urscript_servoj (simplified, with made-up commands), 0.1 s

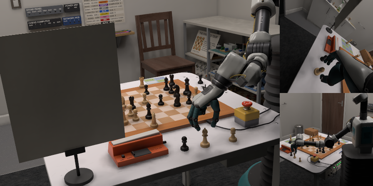R joints 51 -4 50 -34 -75 57, 668 -269 81, 0 0 -100, 61 -79 0, 41, tips 15 19 124, 23 75 125, 7 75 125, -10 40 66, -22 39 60. Torso joints 306. Base. Camera 1717 44 591, -83 -44 -33, -44 89 -7
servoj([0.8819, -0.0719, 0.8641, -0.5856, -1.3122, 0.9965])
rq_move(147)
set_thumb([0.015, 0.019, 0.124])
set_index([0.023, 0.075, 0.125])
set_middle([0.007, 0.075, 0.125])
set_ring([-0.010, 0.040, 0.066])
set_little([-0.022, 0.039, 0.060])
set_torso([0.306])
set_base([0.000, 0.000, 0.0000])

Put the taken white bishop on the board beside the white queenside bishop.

servoj([0.8702, -0.0684, 0.8210, -0.5922, -1.2644, 1.0269])
rq_move(166)
set_thumb([0.015, 0.023, 0.124])
set_index([0.023, 0.070, 0.125])
set_middle([0.007, 0.070, 0.125])
set_little([-0.021, 0.039, 0.060])
set_base([0.000, 0.000, 0.0005])
